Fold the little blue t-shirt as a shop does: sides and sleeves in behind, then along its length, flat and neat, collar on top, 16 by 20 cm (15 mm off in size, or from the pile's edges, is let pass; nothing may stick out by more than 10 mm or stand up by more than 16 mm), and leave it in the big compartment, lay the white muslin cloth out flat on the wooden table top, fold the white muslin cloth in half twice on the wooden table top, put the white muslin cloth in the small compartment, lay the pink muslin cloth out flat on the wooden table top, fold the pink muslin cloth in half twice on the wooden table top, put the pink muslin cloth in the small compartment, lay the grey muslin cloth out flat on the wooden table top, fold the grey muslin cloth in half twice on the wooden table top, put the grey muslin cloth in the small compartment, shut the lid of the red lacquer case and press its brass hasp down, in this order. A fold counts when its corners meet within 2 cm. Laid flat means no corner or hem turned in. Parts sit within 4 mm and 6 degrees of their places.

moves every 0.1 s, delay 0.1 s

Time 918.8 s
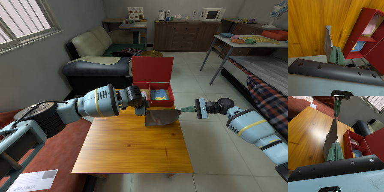C545 R558627337409539516488438578002e619592253 L501626340523591534500465594002e418571291 E500545

R500510488502498500500 L500510488502500500500
R500511488502498500500 L500510488502500500500
R500511488 L500510489502500500500
R500510489502499500500 L500510489502500500500
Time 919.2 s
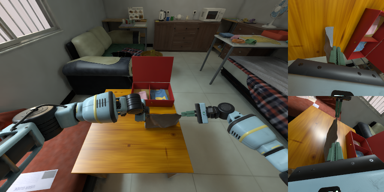C545 R558631332409538515485436575002e620594249 L501630335523590537500462593002e416574290 E500545

R500510489502498500500 L500510488502500500500
R500510489502498500500 L500510488502500500500
R500510489502498500500 L500511489502500500500
R500511488502498500500 L500510489502500500500
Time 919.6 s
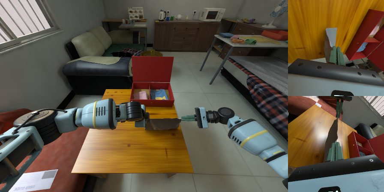C545 R558635327409538514483434573002e620596246 L501635330523589539500460592002e415578288 E500545

R500511489502498500500 L500510488502500500500
R500511489502499500500 L499510489502500500500
R500510489502499500500 L500510489502500500500
R500510489502498500500 L500511489502500500500
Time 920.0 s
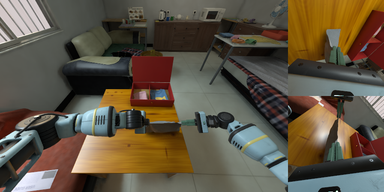C545 R558640322408538512481432571002e620598242 L501639325523588542500457590002e414581286 E500545

R500510489502498500500e502500495 L500511488503500500500
R500511489502498500500 L500510489
R500510489502498500500 L500510489502500500500
R500510488502498500500 L500510489502500500500
